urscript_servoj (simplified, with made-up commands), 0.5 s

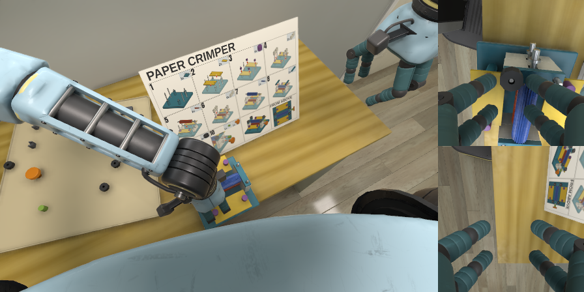R joints 101 91 -76 130 106 -109 28, 323 -343 305, 0 0 -100, 97 24 0, 40, tips 19 -28 131, 19 28 131, -19 28 131, -19 -28 132. L joints 101 8 -115 130 -101 62 141, 233 -18 98, 3 -7 -100, 95 32 0, 29, tips 19 22 131, 19 -22 131, -19 -22 131, -19 22 131. Torso joints 761. Base. Head -13 63. Camera 114 -16 601, 44 -10 -89, -22 -98 0
right: servoj([1.7582, 1.5899, -1.3213, 2.2747, 1.8579, -1.9038, 0.4880])
right: rq_move(164)
right: set_thumb([0.019, -0.028, 0.131])
right: set_index([0.019, 0.028, 0.131])
right: set_middle([-0.019, 0.028, 0.131])
right: set_ring([-0.019, -0.028, 0.132])
left: servoj([1.7693, 0.1401, -2.0128, 2.2705, -1.7565, 1.0802, 2.4647])
left: rq_move(190)
left: set_thumb([0.019, 0.022, 0.131])
left: set_index([0.019, -0.022, 0.131])
left: set_middle([-0.019, -0.022, 0.131])
left: set_ring([-0.019, 0.022, 0.131])
set_torso([0.761])
set_base([0.000, 0.000, 0.0000])
set_head([-0.2206, 1.1012])

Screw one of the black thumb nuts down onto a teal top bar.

right: rq_move(165)
left: servoj([1.7644, 0.1512, -2.0143, 2.2774, -1.7677, 1.0840, 2.5345])
left: rq_move(247)
left: set_thumb([0.018, 0.009, 0.127])
left: set_index([0.019, -0.003, 0.125])
left: set_middle([-0.019, -0.004, 0.126])
left: set_ring([-0.019, 0.004, 0.125])
set_base([0.000, 0.000, 0.0001])
